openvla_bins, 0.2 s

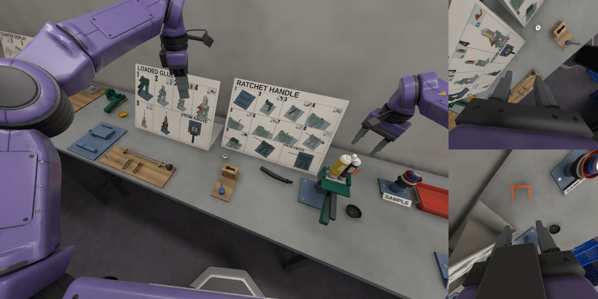R 486 -13 594, -1 66 75, 56 63 -54, 53. L -127 -191 550, 0 65 76, 13 75 -65, 46. Base. Camera 607, 0 -65 -76

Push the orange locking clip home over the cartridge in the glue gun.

155 137 160 128 139 142 132 128 128 128 128 128 128 124 128 128 128
